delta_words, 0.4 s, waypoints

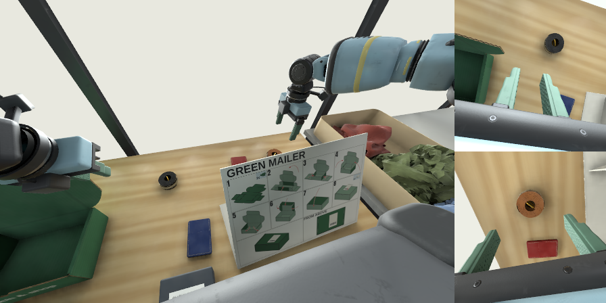R 223 355 468, 0 100 0, 26 0 -97, 92. L -282 262 191, -12 90 42, 96 0 26, 30. Base. Head -15 46. Camera 527, 0 72 70, 100 0 0

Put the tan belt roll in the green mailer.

R left 7 down 78 near 1 tipaway 0 L away 1 tipaway 0 B500500500
